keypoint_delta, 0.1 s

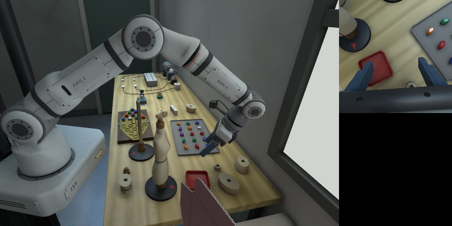R 139 441 573, -51 84 16, 37 4 93, 80. Base. Camera 562, 1 47 88, 100 -1 0

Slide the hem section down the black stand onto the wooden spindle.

R518504466490499532517494519 B500500500
